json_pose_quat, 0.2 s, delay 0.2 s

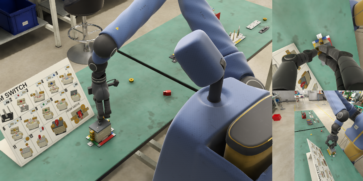R 558 70 107, 0 1 -100, -93 36 1, 2, tips 0 -11 174, 15 12 177, -15 13 177. Base. Camera -477 835 1236, 57 -54 -62, -69 -73 0
{"arm": {"position": [0.558, 0.070, 0.107], "rotation": [0.001, -0.564, 0.826, 0.005], "gripper": 0.002, "thumb": [0.000, -0.011, 0.174], "index": [0.015, 0.012, 0.177], "middle": [-0.015, 0.013, 0.177]}, "base": [0.000, 0.000, 0.000]}

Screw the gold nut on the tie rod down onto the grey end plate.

{"arm": {"position": [0.557, 0.069, 0.105], "rotation": [-0.001, -0.216, 0.976, 0.005], "thumb": [0.000, -0.013, 0.175], "index": [0.015, 0.011, 0.177], "middle": [-0.015, 0.012, 0.177]}}
